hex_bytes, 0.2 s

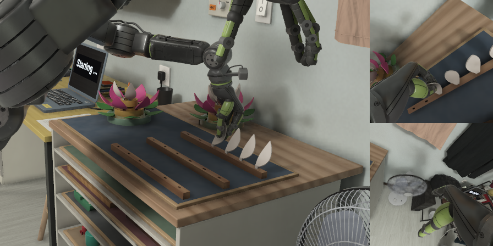R 112 107 679, 0 100 -1, 99 0 17, 96, tips 15 -12 123, 21 106 124, 4 106 125, -13 107 122, -28 104 102. L 121 435 1319, -32 92 -22, -76 -39 -52, 0, tips 15 -39 125, 23 -52 126, 6 -53 125, -10 -40 66, -21 -39 59. Base. Camera 493, 1 29 96, 100 -4 0

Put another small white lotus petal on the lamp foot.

8008008008008008000008008008008008008008008008008008008008008008008048057F4800800800FF580C7B57E17FD8157FE8008207FE7FC7FE7E480C8007E4800800800
